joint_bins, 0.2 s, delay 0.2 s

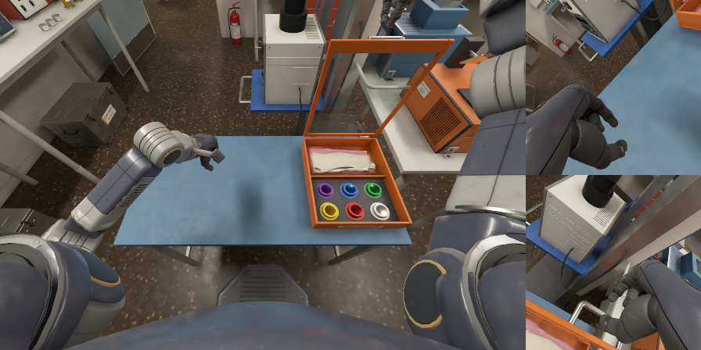R joints 25 108 -55 27 65 -89 0, 686 -311 463, -9 0 -100, 100 1 -9, 10, tips 15 29 124, 15 65 125, 6 44 74, -10 40 66, -21 39 59. L joints 58 50 -80 118 36 -84 32, 457 158 171, 0 0 -100, -97 24 0, 11, tips 15 -29 124, 15 -65 125, 6 -43 74, -10 -40 66, -22 -39 60. Torso joints 618. Base. Head 0 58. Camera 103 0 664, 53 0 -85, 0 -100 0

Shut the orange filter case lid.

128 128 128 127 128 128 128 27 128 128 128 128 128 128 128 128 128 128 128 128 128 128 128 127 128 128 127 128 128 128 30 128 128 128 128 128 128 128 128 128 128 128 128 128 128 128 128 128 128 128 128 128
